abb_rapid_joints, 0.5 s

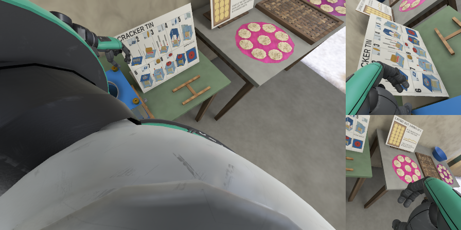R joints 52 101 -27 126 109 -69 5, 364 -304 491, 0 1 -100, 89 46 1, 31, tips 15 24 124, 23 70 125, 7 70 125, -10 40 66, -22 39 59. L joints 15 123 -63 126 37 3 55, 290 434 212, 0 0 -100, -97 24 0, 26, tips 12 -29 123, 24 -70 125, 6 -70 125, -10 -40 66, -20 -35 59. Torso joints 392. Base. Head 31 69. Camera 55 29 644, 30 19 -94, 51 -86 -1
T_ROB_R: MoveAbsJ [52.4,100.9,-26.5,126.1,108.7,-68.8,4.9], vmax, fine, tool0;
T_ROB_R: g_MoveTo 30.7;
T_ROB_R: Set_thumb [15.1,24.3,124.4];
T_ROB_R: Set_index [23.5,70.0,125.1];
T_ROB_R: Set_middle [6.5,69.9,125.3];
T_ROB_R: Set_ring [-9.9,39.9,65.9];
T_ROB_R: Set_little [-21.8,38.8,59.1];
T_ROB_L: MoveAbsJ [14.8,122.7,-63.4,126.2,37.3,2.7,55.4], vmax, fine, tool0;
T_ROB_L: g_MoveTo 26.4;
T_ROB_L: Set_thumb [12.3,-28.6,123.0];
T_ROB_L: Set_index [23.8,-70.2,125.4];
T_ROB_L: Set_middle [6.1,-69.7,125.0];
T_ROB_L: Set_ring [-9.7,-40.4,65.9];
T_ROB_L: Set_little [-19.8,-35.2,58.9];
Set_torso [392.0];
Set_base [0.0,0.0,0.0];
Set_head [30.8,68.7];

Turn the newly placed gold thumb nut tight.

T_ROB_R: MoveAbsJ [52.3,100.5,-26.2,126.1,108.3,-69.1,5.3], vmax, fine, tool0;
T_ROB_R: Set_thumb [15.2,24.2,124.4];
T_ROB_R: Set_ring [-9.9,39.9,66.1];
T_ROB_R: Set_little [-21.3,38.9,58.6];
T_ROB_L: MoveAbsJ [19.4,124.5,-70.8,126.5,36.0,5.6,53.4], vmax, fine, tool0;
T_ROB_L: g_MoveTo 31.5;
T_ROB_L: Set_thumb [15.2,-23.5,124.1];
T_ROB_L: Set_index [23.7,-70.2,125.3];
T_ROB_L: Set_middle [6.1,-69.3,125.1];
T_ROB_L: Set_ring [-9.8,-40.5,65.1];
T_ROB_L: Set_little [-19.3,-35.2,58.8];
Set_base [-0.1,-0.2,0.0];
